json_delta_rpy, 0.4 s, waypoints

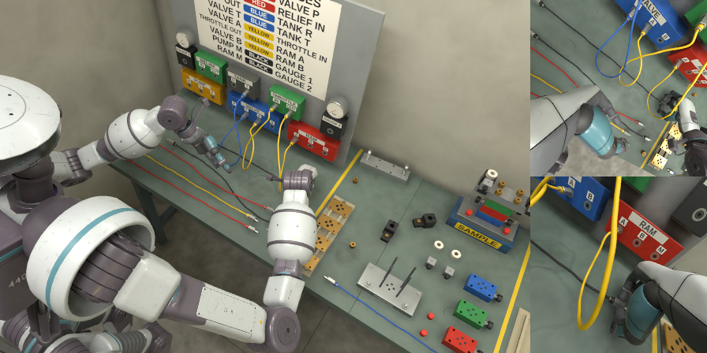R 746 -296 799, 5 1 -100, 99 11 5, 5, tips 24 39 133, 27 74 135, 8 55 93. L 574 -86 967, -16 -90 -40, -39 -32 86, 17, tips 21 -32 153, 23 -86 156, 8 -54 93. Base. Camera -68 -651 2067, 50 32 -80, 56 -83 2

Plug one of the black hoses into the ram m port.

{"right": {"position": {"x": 0.2, "y": -0.4, "z": -2.0}, "rotation": {"roll": -0.1, "pitch": 0.0, "yaw": 0.0}, "grip": 0.00, "thumb": {"thumb_x": 0.9, "thumb_y": 8.7, "thumb_z": -3.6}, "index": {"index_x": 0.7, "index_y": -9.1, "index_z": -4.5}, "middle": {"middle_x": 0.0, "middle_y": -1.0, "middle_z": -4.0}}, "left": {"position": {"x": 0.2, "y": 0.1, "z": 0.0}, "thumb": {"thumb_x": -0.1, "thumb_y": -0.1, "thumb_z": 0.0}, "index": {"index_x": -0.1, "index_y": 0.2, "index_z": 0.0}, "middle": {"middle_x": 0.0, "middle_y": -0.1, "middle_z": 0.2}}, "base": {"forward": -0.1, "left": 0.0, "turn_left": 0.0}}
